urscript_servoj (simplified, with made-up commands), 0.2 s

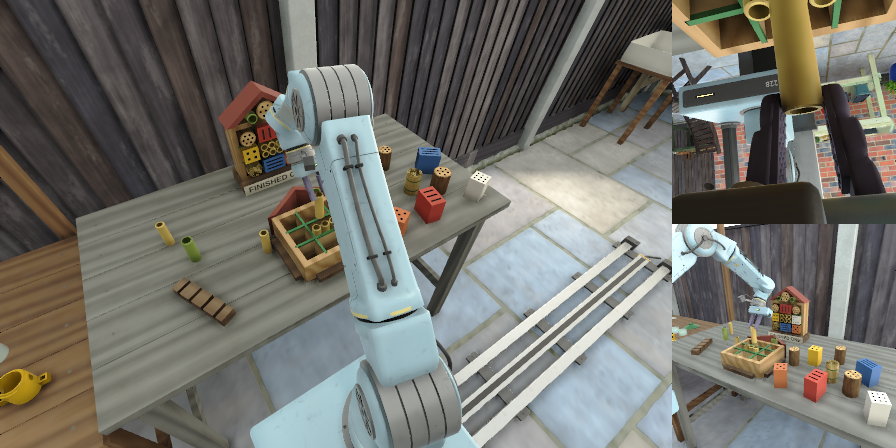R joints 14 46 4 81 -43 107 -42, 538 -122 175, -57 0 -82, 1 -100 0, 22. Torso joints 530. Base. Camera 7 143 716, 57 -35 -74, -53 -85 0
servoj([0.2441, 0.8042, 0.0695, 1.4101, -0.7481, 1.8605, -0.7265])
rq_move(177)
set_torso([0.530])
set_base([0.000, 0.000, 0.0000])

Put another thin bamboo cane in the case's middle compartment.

servoj([0.2432, 0.8178, 0.0704, 1.4162, -0.7362, 1.8343, -0.7097])
rq_move(212)
